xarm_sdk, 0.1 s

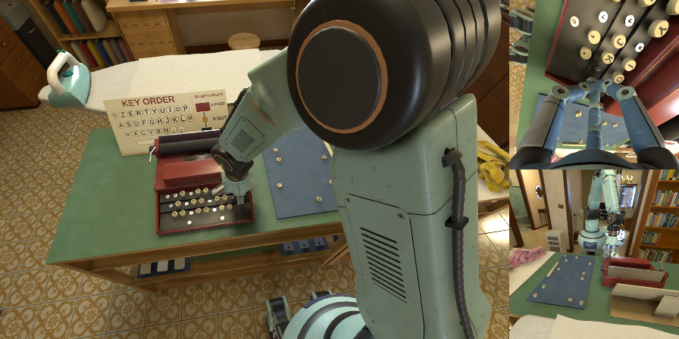R 381 200 888, 14 0 -99, 99 1 14, 0, tips 0 -6 146, 6 4 147, -6 5 147. Base. Head -8 56. Camera 41 199 1516, 55 -8 -83, -14 -99 0
arm.set_servo_cartesian([381.1, 200.0, 888.4, 172.1, 0.2, 90.4])
arm.set_gripper_position(0)
arm.move_thumb(0.0, -6.2, 145.6)
arm.move_index(6.4, 4.1, 147.2)
arm.move_middle(-6.2, 4.5, 146.9)
base.move(0.0, 0.0, 0.0)
head.move(-7.9, 56.2)

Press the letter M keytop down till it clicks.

arm.set_servo_cartesian([380.1, 200.1, 873.4, 172.2, 0.2, 90.4])
arm.move_thumb(0.0, 4.8, 140.6)
arm.move_index(-9.6, -5.9, 137.2)
arm.move_middle(9.8, -5.5, 136.9)
base.move(0.2, 0.2, 0.0)
head.move(-7.9, 56.0)
